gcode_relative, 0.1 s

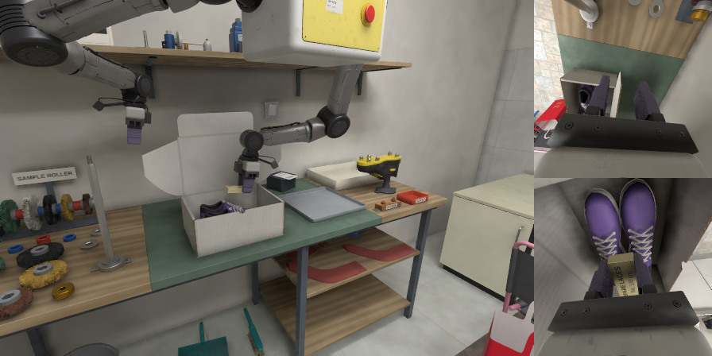R 309 10 169, 4 17 -98, -98 20 -1, 34. L 484 323 358, 4 17 -99, 98 -20 0, 40. Base. Camera -480 517 499, 75 -58 -30, -61 -79 -1

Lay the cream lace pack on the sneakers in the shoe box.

T1 G91 G1 X0.1 Y0.7 Z-6.0 A0.0 B0.0 C0.0 S30.4
